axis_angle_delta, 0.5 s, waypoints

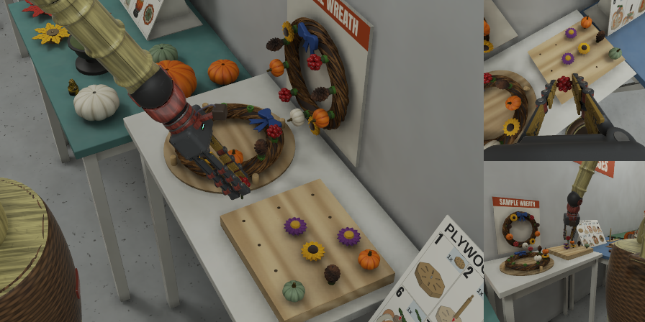R 552 81 123, 52 -18 -83, -31 -95 1, 34. Base. Camera 399 -929 1151, 12 71 -69, 98 -19 -3

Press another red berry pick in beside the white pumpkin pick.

position: -5.0 18.6 0.2; rotation: 0.00 0.03 1.00 11.5; gripper: 0.0
base: 0.0 0.0 0.0
